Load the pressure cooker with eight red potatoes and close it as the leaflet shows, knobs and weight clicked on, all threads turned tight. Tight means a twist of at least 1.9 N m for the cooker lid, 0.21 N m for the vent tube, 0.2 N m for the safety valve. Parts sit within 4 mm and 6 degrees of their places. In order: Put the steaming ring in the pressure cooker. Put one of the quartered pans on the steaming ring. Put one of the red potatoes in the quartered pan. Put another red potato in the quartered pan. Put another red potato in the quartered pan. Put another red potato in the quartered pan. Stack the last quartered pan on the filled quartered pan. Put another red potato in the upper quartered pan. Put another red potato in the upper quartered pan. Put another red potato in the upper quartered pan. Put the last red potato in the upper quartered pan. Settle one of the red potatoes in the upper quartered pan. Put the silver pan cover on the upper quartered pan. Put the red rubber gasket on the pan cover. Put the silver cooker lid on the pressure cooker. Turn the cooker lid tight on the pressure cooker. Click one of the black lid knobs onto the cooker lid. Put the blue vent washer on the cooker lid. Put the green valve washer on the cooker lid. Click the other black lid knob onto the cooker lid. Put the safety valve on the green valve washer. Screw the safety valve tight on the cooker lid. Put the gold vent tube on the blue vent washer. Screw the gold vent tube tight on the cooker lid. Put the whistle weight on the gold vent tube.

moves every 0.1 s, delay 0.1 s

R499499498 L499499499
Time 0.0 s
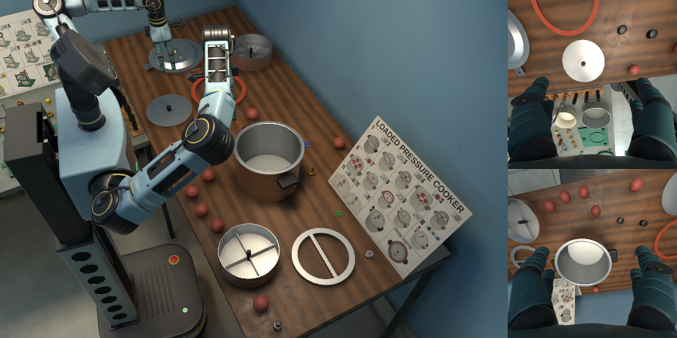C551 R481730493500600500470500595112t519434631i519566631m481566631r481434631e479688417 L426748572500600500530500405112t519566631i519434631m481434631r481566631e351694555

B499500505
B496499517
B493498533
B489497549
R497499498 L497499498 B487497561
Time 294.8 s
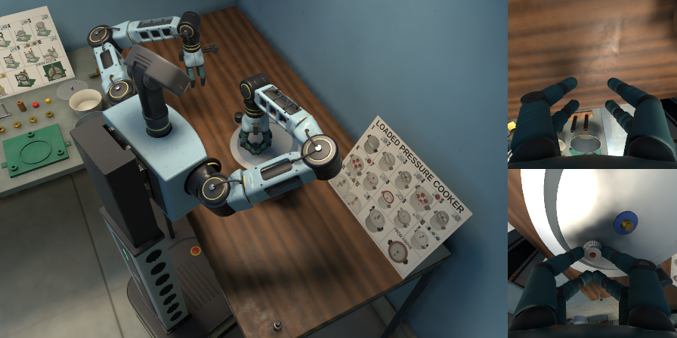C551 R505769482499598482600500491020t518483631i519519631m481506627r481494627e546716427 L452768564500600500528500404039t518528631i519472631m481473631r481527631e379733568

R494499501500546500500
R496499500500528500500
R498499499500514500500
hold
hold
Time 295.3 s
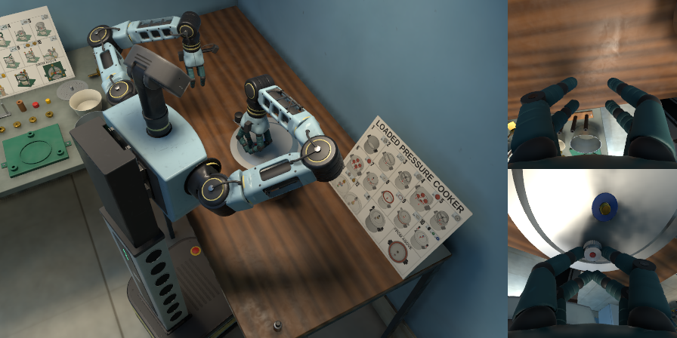C551 R503769483490598485582500443020t518483631i519519631m481506627r481494627e546713424 L452768564500600500528500404039t518528631i519472631m481473631r481527631e379733568

hold
Rt500508497i500485495m500496498r500504498
R499498498t500503499i500495498m500499499r500501499
Rt500499500i500501500m500501500r500499500
R499498498501498500500t500497500i500503500m500503500r500497500
R501499497501488500500t500495500i500505500m500505501r500495501
R503501497501475500500t500494500i500506500m500511502r500489502
R506501497500456500500t500497500i500503500m500512503r500488503
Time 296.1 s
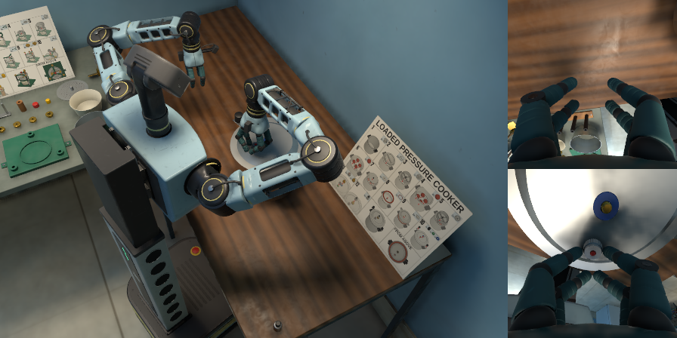C551 R503768482491598485586500448028t518478631i519523631m481510627r481490627e546713424 L452768564500600500528500404039t518528631i519472631m481473631r481527631e379733568

R508501498500441500500i500500499m500511503r500489503e500506511
R509499499500432500500i500498500m500507502e500505510
R509498500500428500500m500504501r500496501e500505508
R508497501500427500500m500503501e501507507
R508497503500426499500e502507504
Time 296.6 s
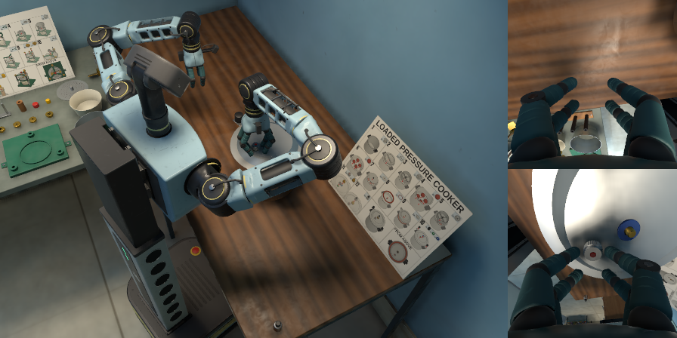C551 R507769482505598483595500532031t518476631i519524631m481522631r481478631e546716427 L452768564500600500528500404039t518528631i519472631m481473631r481527631e379733568

R507496505500426499500e502507502
R506495507500426499500e503507498
R504496508500426500500e503509496
R502497508500426500500
R499499508500426500500
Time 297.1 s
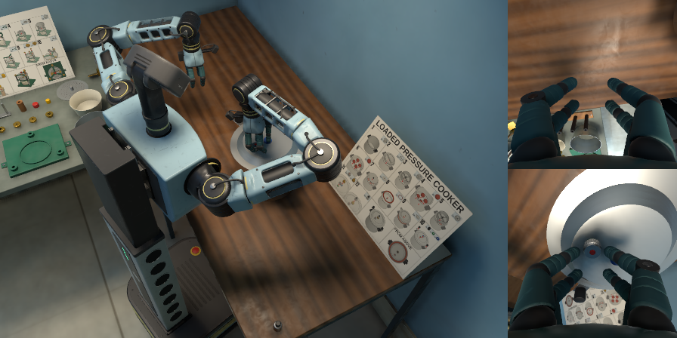C551 R510767486517598497519500598031t518476631i519523631m481523631r481477631e547719428 L452768564500600500528500404039t518528631i519472631m481473631r481527631e379733568

R497500508500427500500
R495500507500427499500e505513490
R494500507500427499500e505513489
R493499505500426499500e504512489
R491500503500426500500
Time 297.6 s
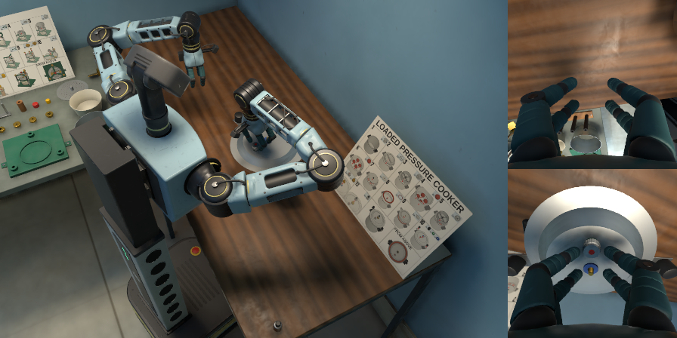C551 R508767490512598514424500565031t518476631i519523631m481523631r481477631e549724424 L452768564500600500528500404039t518528631i519472631m481473631r481527631e379733568

R491500501500426500500
R490502499500426500500
R490503497500426500500
R490504496500426500500e502516500
R492505494500426500500e501515503
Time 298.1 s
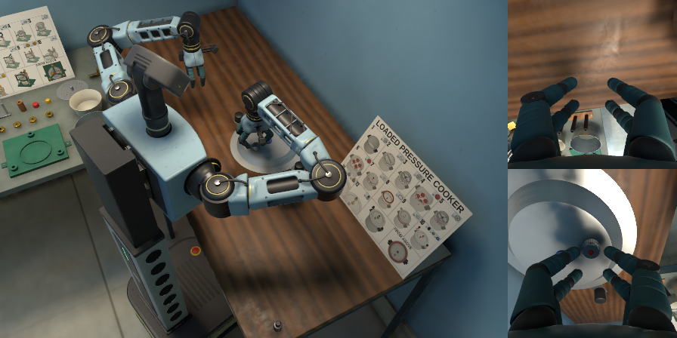C551 R504768490494598516406500465031t518476631i519523631m481523631r481477631e551731421 L452768564500600500528500404039t518528631i519472631m481473631r481527631e379733568

R493505492500426500500e500512506
R494503490500427500500
R496502490501428500500
R497500491501438501500
R499500493500451500500
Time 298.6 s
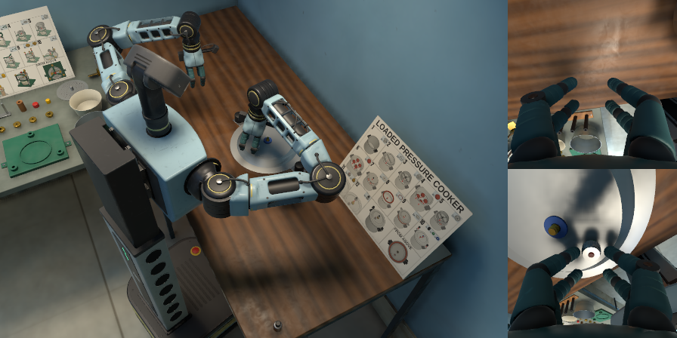C551 R501769487483598503483500401031t518476631i519523631m481523631r481477631e551737424 L452768564500600500528500404039t518528631i519472631m481473631r481527631e379733568

R500500495500470500500
hold
hold
hold
hold
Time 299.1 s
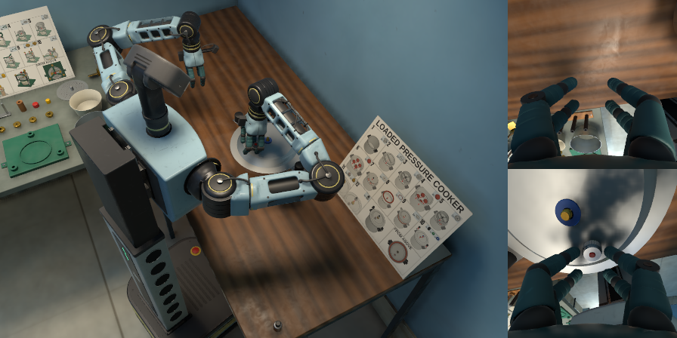C551 R501769486482598497518500402031t518476631i519523631m481523631r481477631e550739426 L452768564500600500528500404039t518528631i519472631m481473631r481527631e379733568

Rt500506500i500494500m500494500r500505500
Rt500512500i500488500m500488500r500511500
Rt500512500r500511500
Rt500507497i500488496m500489496r500510497
R499500498t500517491i500472485m500477487r500522488
Rt500526484i500459472m500467476r500532477
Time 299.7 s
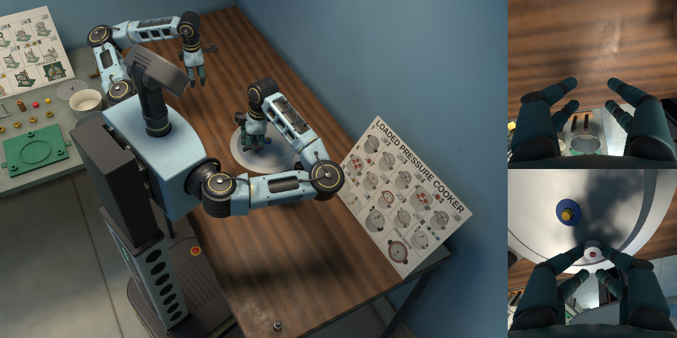C551 R501769486483598497518500402021t518482632i519519632m481511630r481489629e550739427 L452768564500600500528500404039t518528631i519472631m481473631r481527631e379733568

R500500498500502500500r500527480
R500499500500511500500t501530484i500458471m500472480r500528480
R501499502500523500500e501494493
R502499504500541500500
R503499506501556500500
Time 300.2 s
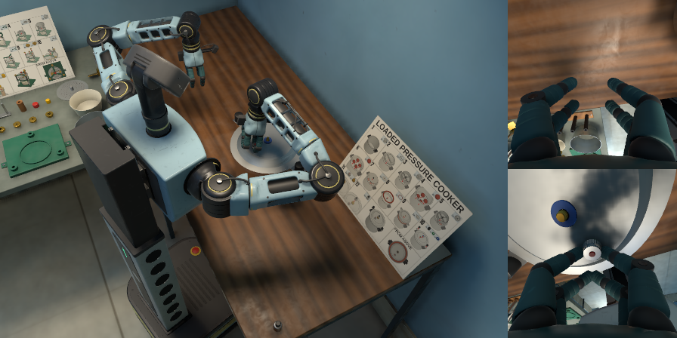C551 R501769486482598499503500400018t519483630i519517631m481504626r481495626e551739426 L452768564500600500528500404039t518528631i519472631m481473631r481527631e379733568

R505499506501565500500
R506499506501569500500
R508499504500570500500e500487491
R509499503500570500500e500485493
R509499501500570500500e499484497
